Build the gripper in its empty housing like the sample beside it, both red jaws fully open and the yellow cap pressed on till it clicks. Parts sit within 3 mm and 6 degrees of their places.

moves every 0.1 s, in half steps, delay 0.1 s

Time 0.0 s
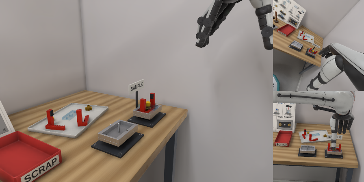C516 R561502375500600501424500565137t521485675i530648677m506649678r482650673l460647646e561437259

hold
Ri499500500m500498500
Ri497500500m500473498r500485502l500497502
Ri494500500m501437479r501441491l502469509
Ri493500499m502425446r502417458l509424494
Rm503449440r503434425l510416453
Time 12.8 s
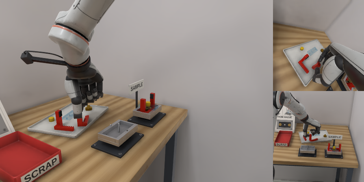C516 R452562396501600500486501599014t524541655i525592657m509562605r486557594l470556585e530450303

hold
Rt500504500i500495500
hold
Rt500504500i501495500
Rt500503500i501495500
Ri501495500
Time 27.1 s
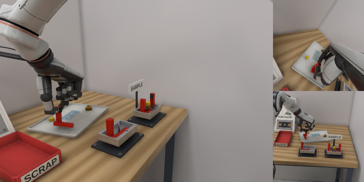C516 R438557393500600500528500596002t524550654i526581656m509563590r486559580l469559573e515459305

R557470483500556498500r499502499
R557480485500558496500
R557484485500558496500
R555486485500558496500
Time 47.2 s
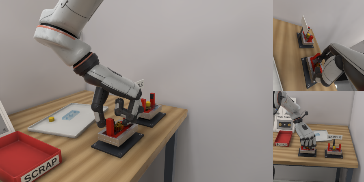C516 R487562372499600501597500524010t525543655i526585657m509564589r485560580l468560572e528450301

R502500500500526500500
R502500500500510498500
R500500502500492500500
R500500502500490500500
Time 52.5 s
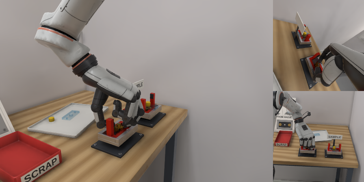C516 R487563371499600500599501515009t524544655i525585656m509564589r485561579l469560572e526451303

R500504502502488498500
R500506502502490498500
R498506502500496500500
R502498500500500500500
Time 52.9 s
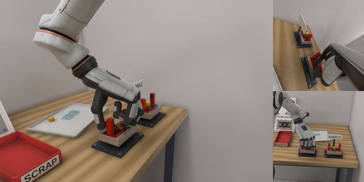C516 R487564371500600500598500521009t524544655i525585656m509564589r485561579l469560572e526451303

R502498502500500500500
hold
hold
hold
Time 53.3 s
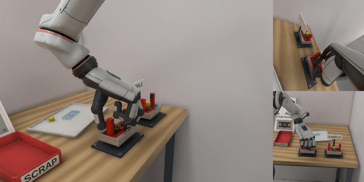C516 R487563371500600500598500521009t524544655i525585656m509564589r485561579l469560572e526451303

hold
R502498500t501508497i501493497
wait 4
Rt501504498i501496498
R500498502t501500500i500499500
Rt500499500i500501500
Rt500498500i500502500
Rt500497500i500503500
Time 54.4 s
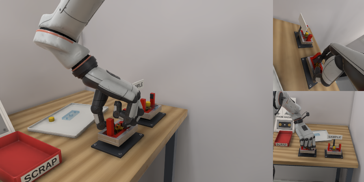C516 R487563372500600500598500521010t524543655i525586656m509564589r485561579l469560572e526451303

Rt500494500i499508500m500499507r500499502l500500503
Rt500494500i499509500m500497510r500497509l501497507
Rm500498511r500498506l502495506
Rm500500508r500499503l501498506
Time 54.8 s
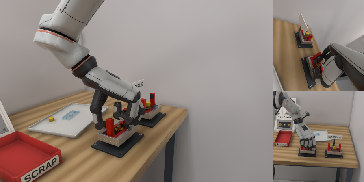C516 R487563372500600500598500521020t524537655i524595656m509561597r486558585l469557577e526451303

Rm500501506r500498505l500501504
Rt500501499l500501504
Rr500498504
Rt500501500r500500503
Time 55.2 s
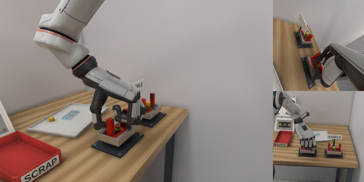C516 R487563372500600500598500521021t524536654i524596656m509562605r486556591l469557583e526451303

Rr500501502l501499501
R502496500r500501502
R502494500l501499501
R502484500
R500468498
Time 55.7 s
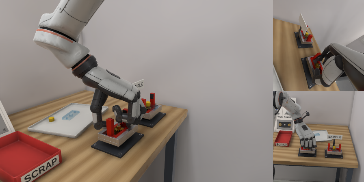C516 R487563372500600500598500521021t524537655i524596656m509562605r486557594l470555585e527451302

R498446500500490500500
R496426504500472500500
R491412513500458500500
R482410524500448500500
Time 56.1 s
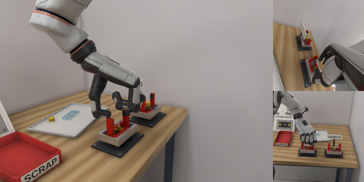C516 R486549373500600500594500535021t524537655i524596656m509562605r486557594l470555585e533446296

R471424535500444500500
R462442543500444500500
R456462550500444500500
R452476554500444502500
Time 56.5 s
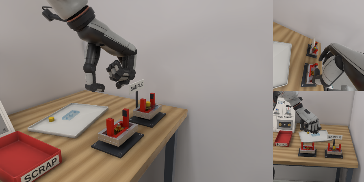C516 R479534381501600499571500571021t524537655i524596656m509562605r486557594l470555585e537443293

R452484554500444504500
R452490554502444504500
R454492552502444504500
R454490552502442504500
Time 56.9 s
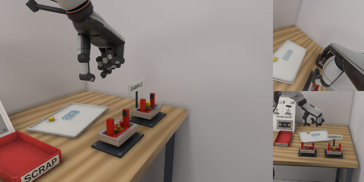C516 R468531393502600499534500594021t524537655i524596656m509562605r486557594l470555585e537444296

R456488552503444506500
R456490552501446506500
R454490552501444506500
R456490552503444506500
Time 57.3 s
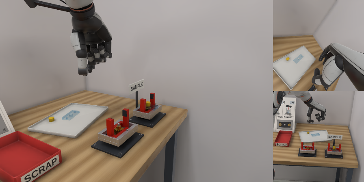C516 R457529404502600499490502600021t524537655i524596656m509562605r486557594l470555585e536446302

R456494554503444506500
R456500554501448506500
R458514550501448506500
R464536543501446506500
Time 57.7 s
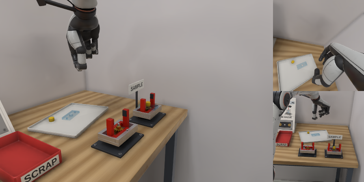C516 R447528416502600500450501587021t524537655i524596656m509562605r486557594l470555585e532453313

R469556537501446506500
R476570528499448506500
R484580521499448506500
R491592513499448506500
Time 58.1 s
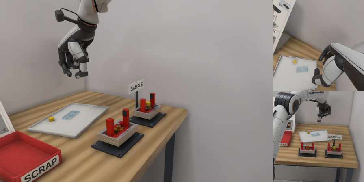C516 R440540423502600500419502558021t524537655i524596656m509562605r486557594l470555585e528465326

R495594506498452504500
R498582504498466504500
R500566500498480504500
R502546498498492504500
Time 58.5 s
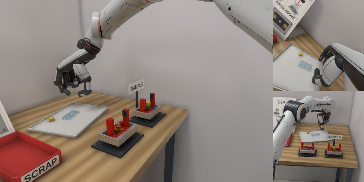C516 R439559425501600501405501530021t524537655i524596656m509562605r486557594l470555585e526475335

R502530498
R502514498
hold
R502498498500500500500
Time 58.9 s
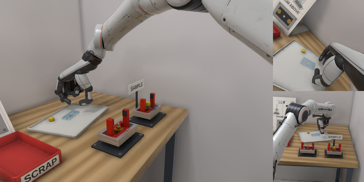C516 R439564425500600500404500528021t524537655i524596656m509562605r486557594l470555585e525477335

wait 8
R500498498
hold
hold
R499506492
R499514486
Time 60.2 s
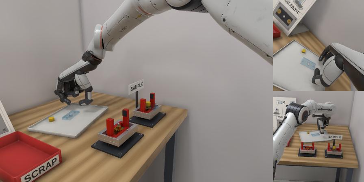C516 R439565424500600500404500528021t524537655i524596656m509562605r486557594l470555585e525477335

R499520484
R499522486
R499520492
R499516494
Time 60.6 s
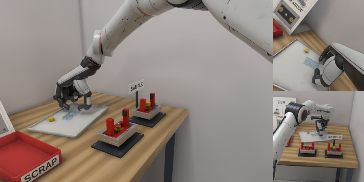C516 R438570422500600500404500528021t524537655i524596656m509562605r486557594l470555585e525476335

R500506498
hold
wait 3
Rt500505500i500495500
hold
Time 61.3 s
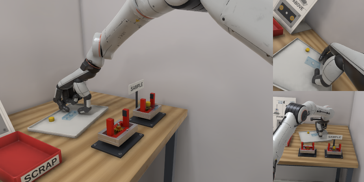C516 R438571422500600500404500528021t524537655i524596656m509562605r486557594l470555585e525477335

Ri500495500
Rt500502500i500495500
Rt500497500i501495500
Rt500496500i501495500
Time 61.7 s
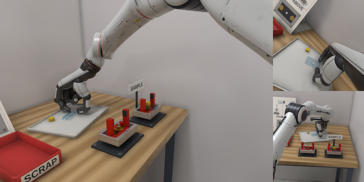C516 R438571422500600500404500528013t524542655i525590657m509562605r486557594l470555585e525477335

Rt500503498i500497498m500500499r500501499l500500499
Rt500506498i500496498m500500498r500501497l500501497
Rm500500497r500501497
Rt501506499i501495498m500500497r500500497l501500497
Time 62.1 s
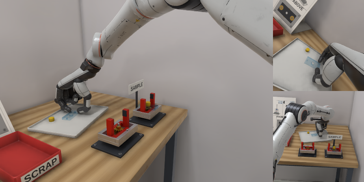C516 R438571422500600500404500528013t524540654i525588656m509562603r486557592l470556583e525477335

Rt501507499m500500497r500500497l501500498
Rt501507498i501494498m500500497r500501497l500500498
Ri501493497
Rt501508497i501492497m500500498r500501498l500500498
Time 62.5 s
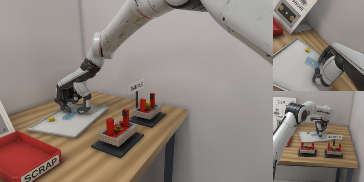C516 R438571422500600500404500528013t524541655i525588657m509562599r486558588l470556580e525477335

hold
Rt501509497i502491496m500500498r500500498l501501499
hold
Rt501511496i502490495m500501498l500501499
hold
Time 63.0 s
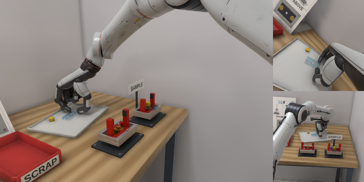C516 R438571422500600500404500528013t524541655i525588657m509562596r486558586l469557578e525477335

Rt501512496i501489495m500500498r499501498l500500499
hold
Rt501513495i502488494m500500499l501500499
hold
Rt502514495i503487494m500501499r500501498l501501498
hold
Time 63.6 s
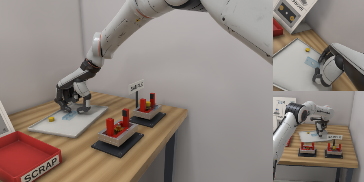C516 R438571422500600500404500528013t524541655i525588657m509563594r486559584l469558576e525477335

Rt501516494i502486493m500500498
hold
R502492498t501517493i502484492m500500498r500501499l500500499
R502476498
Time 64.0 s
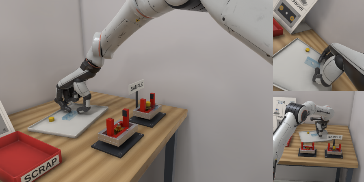C516 R438571422500600500404500528013t524541655i525588657m509563592r486560582l469559575e525476335

R502452500500504500500
R502428500500512500500t502519492i503483491m500501499r500501498l500500499
R506410495500520500500
R509398491502528500500
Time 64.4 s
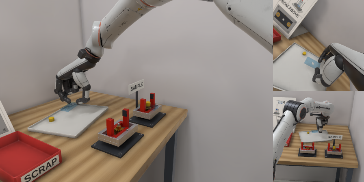C516 R438557421500600500407500536014t524541655i525588657m509564591r486561580l469559573e527470330

R513396487502534500500
R517400485500536498500i503482491m500500499r499500499l501501499
R523410482500534498500
R528416477500534498500
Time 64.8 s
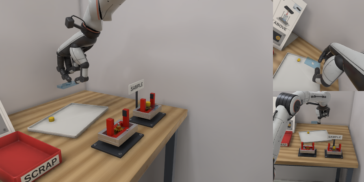C516 R442536419499600500420499559014t524541655i525588657m509564590r485561580l469559572e531458320

R535426469500536498500
R543436464500536498500
R549448462500536496500
R553458457500536496500
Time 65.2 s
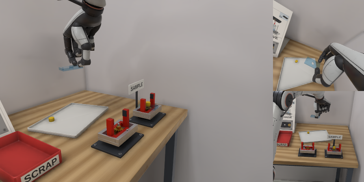C516 R451522411498600500439499579014t524541655i525587657m509564590r485561580l469559572e539447307

R556470455500534496500
R558482455500534496500
R560492451500536496500
R562500448500536496500
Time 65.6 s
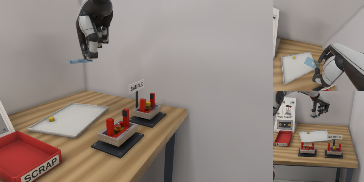C516 R463517402498600501463499593014t524541655i525587657m509564590r485561580l469559572e547441293

R562504450498536496500
R560506453498534496500
R560506451497536494500
R562506447497536494500
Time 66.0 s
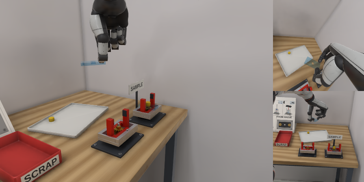C516 R477518391498600501490499599014t524541655i525587657m509564590r485561580l469559572e554437283

R561508445500536496500
R559510445500536496500
R553516439498536496500
R543524436498536496500
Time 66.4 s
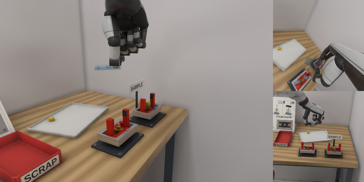C516 R489521379498600502518499598014t524541655i525587657m509564590r485561580l469559572e562436275

R529546441498536496500
R513574459496534496500
R504598476496534496500
R501606488498534496500
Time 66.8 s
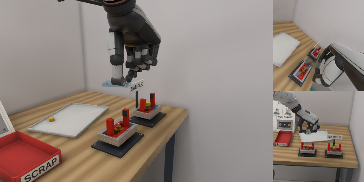C516 R493535370499600501543499590014t524541655i525587657m509564590r485561580l469559572e559436276

R501598492498528496500
R502574496498516498500
R502552498498506500500
R502536498
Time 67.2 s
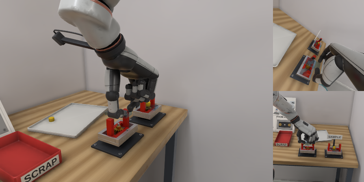C516 R493553369501600500556500583014t524541655i525587657m509564590r485561580l469559572e549438284

R504522498
R502508498500500500500
hold
hold
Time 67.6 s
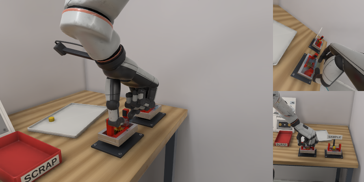C516 R493556368501600500556500583014t524541655i525587657m509564590r485561580l469559572e548439285

hold
Rt502520491m500500499
hold
R502500502
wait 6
R500502502502500502500
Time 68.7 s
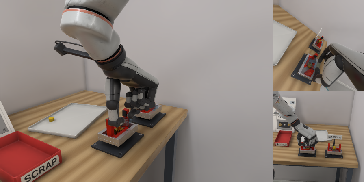C516 R493556369501600500556500583014t524541655i525587657m509564589r485561580l469559572e548439285

R500506504
R500508502
R500508502
R502508500
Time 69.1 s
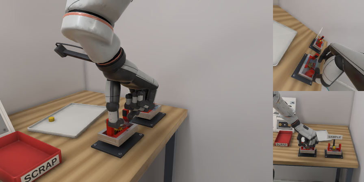C516 R492558369500600500556500583014t524541655i525587657m509564589r485561580l469559572e547439286

R502506500
hold
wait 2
R502500498t501516493i503487494
R502502496498502502500t501514494i502489496
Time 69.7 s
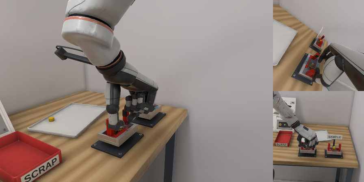C516 R492559369500600501556500583014t524541655i525587657m509564589r485561580l469559572e547439286

R502504496t501511495i502491497
R504504500500500500500t501510496i501492497
Rt500508496i501493496
R502502504t501507497
